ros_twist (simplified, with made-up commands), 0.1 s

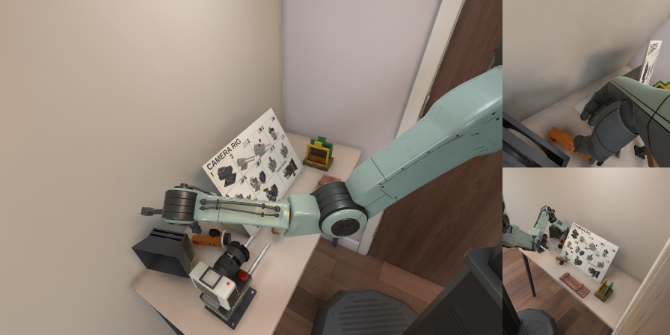R 224 635 111, 3 14 -99, 98 -22 0, 30, tips 20 32 148, 27 80 150, 6 81 150, -16 82 145. Base. Camera -256 440 704, 78 3 -63, -4 -99 -10

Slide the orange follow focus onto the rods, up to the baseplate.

twist: {linear: {x: -0.005, y: -0.007, z: -0.075}, angular: {x: 0.00, y: 0.00, z: 0.00}}
gripper: {position: 0.030}
thumb: {thumb_x: 0.000, thumb_y: 0.000, thumb_z: 0.000}
index: {index_x: 0.000, index_y: 0.000, index_z: 0.000}
middle: {middle_x: 0.000, middle_y: 0.000, middle_z: 0.000}
ring: {ring_x: 0.000, ring_y: 0.000, ring_z: 0.000}
cmd_vel: {linear: {x: 0.000, y: 0.000}, angular: {z: 0.00}}
